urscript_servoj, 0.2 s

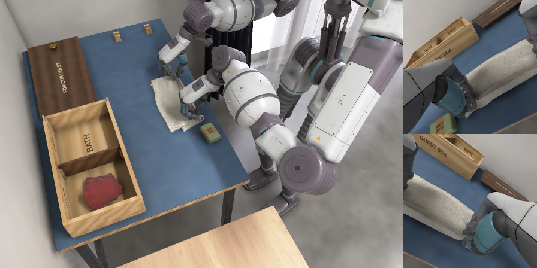R joints -17 20 8 135 12 -72 17, 388 -317 30, 0 1 -100, 99 -14 0, 0, tips 22 38 153, 30 58 154, 5 55 152. L joints 58 23 -95 121 9 -93 90, 411 -115 30, -1 0 -100, -99 13 1, 0, tips 22 -45 154, 30 -67 155, 6 -63 154. Torso joints 554. Camera 809 630 1038, -30 -51 -80, -86 50 0
servoj([-0.2981, 0.3412, 0.1351, 2.3561, 0.2025, -1.2531, 0.3019]) # right
rq_move(255) # right
set_thumb([0.022, 0.038, 0.153]) # right
set_index([0.030, 0.058, 0.154]) # right
set_middle([0.005, 0.055, 0.152]) # right
servoj([1.0063, 0.3928, -1.6635, 2.1188, 0.1487, -1.6304, 1.5700]) # left
rq_move(255) # left
set_thumb([0.022, -0.045, 0.154]) # left
set_index([0.030, -0.067, 0.155]) # left
set_middle([0.006, -0.063, 0.154]) # left
set_torso([0.554])

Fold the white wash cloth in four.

servoj([-0.3017, 0.3398, 0.1345, 2.3533, 0.2010, -1.2472, 0.3012]) # right
rq_move(245) # right
set_index([0.030, 0.075, 0.155]) # right
set_middle([0.005, 0.077, 0.155]) # right
servoj([1.0036, 0.3935, -1.6652, 2.1174, 0.1472, -1.6290, 1.5704]) # left
rq_move(247) # left
set_thumb([0.022, -0.040, 0.152]) # left
set_index([0.030, -0.078, 0.155]) # left
set_middle([0.006, -0.080, 0.154]) # left
